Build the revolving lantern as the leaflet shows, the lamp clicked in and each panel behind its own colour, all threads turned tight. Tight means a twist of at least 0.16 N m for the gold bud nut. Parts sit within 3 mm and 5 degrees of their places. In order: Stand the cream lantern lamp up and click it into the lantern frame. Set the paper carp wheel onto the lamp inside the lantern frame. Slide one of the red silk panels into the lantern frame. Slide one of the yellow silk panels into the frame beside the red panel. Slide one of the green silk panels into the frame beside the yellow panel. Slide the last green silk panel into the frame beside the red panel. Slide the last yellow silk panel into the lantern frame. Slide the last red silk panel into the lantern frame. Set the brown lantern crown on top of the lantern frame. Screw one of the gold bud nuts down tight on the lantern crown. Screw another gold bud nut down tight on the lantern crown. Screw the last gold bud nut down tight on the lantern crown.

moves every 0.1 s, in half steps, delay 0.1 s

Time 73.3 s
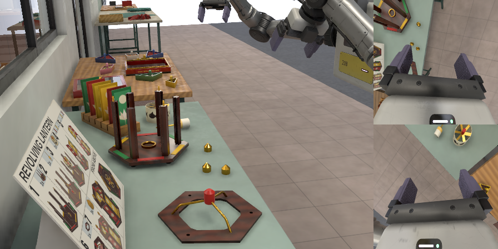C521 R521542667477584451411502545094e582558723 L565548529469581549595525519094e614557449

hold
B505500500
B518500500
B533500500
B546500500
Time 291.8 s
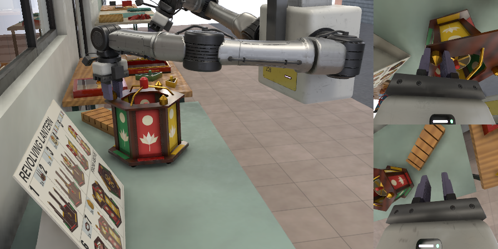C521 R460556640448585503506500600027e516531712 L437585555500600500579500561025e506543510

L498500500500618500500
L498500502500616500500
L498500502500616500500
L498500502500616500500
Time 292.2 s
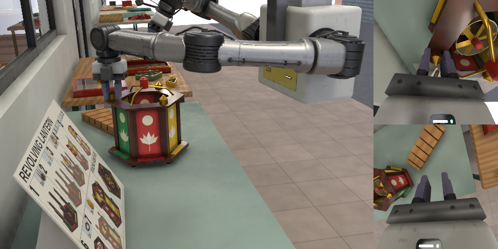C521 R460556640448585503506500600027e516531712 L437585555500600500598500478025e505544510

L500500502500616500500
L500500502500616500500
L500500502500616500500
L500500502500618500500
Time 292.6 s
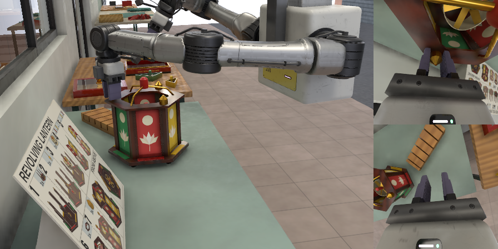C521 R460556640448585503506500600027e516531712 L437585555500600500546500411025e505544510

L500500500500618500500
L500500500500610500510
L500500500500576500508
L500500500500542500500
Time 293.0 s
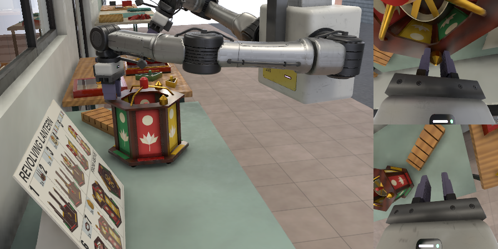C521 R460556640448585503506500600027e516531712 L437585555500600500467500406025e505545510

L500500500500518500500
hold
hold
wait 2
L500498500500452500500
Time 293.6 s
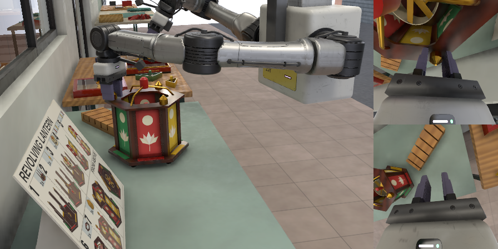C521 R460556640448585503506500600027e516531712 L437585555500600500455500411033e505545511

L500498500500402500500
L500500500500384500500
L500500498500384500500
L500500498500384500500
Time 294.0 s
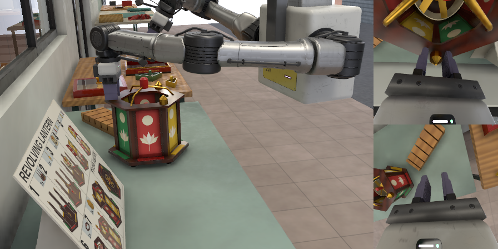C521 R460556640448585503506500600027e516531712 L437585555500600500511500401033e505544511

L500500500500384500500
L500500500500384500500
L500500500500384500500
L500500500500384500500
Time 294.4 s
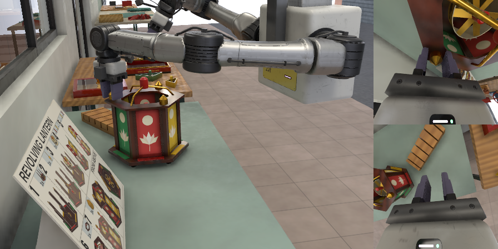C521 R460556640448585503506500600027e516531712 L437585555500600500583500444033e505544510

L500500500500384502500
L500500500500384502500
L500500498500384500500
L502500500502384500500
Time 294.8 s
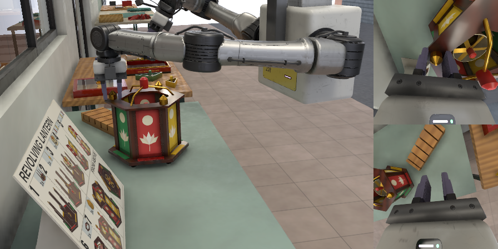C521 R460556640448585503506500600027e516531712 L437585555500600500596501528033e505543510

L502500502500384500500
L500500500500384500500
L500500500500384500500
L500500500500384500500
